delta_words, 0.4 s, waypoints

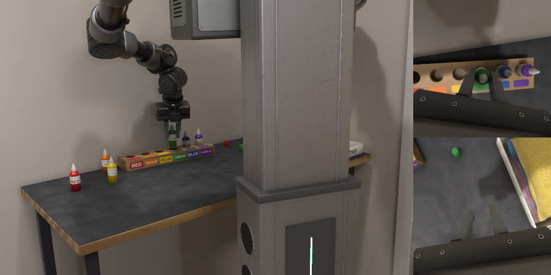R 207 297 1422, -7 98 19, 93 0 36, 30. L -133 336 1488, -9 93 36, 97 0 24, 27. Base. Camera 425, -1 23 97, 100 4 0

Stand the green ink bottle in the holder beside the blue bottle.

R right 0 L down 3 tipaway 0 close 3 B500500500
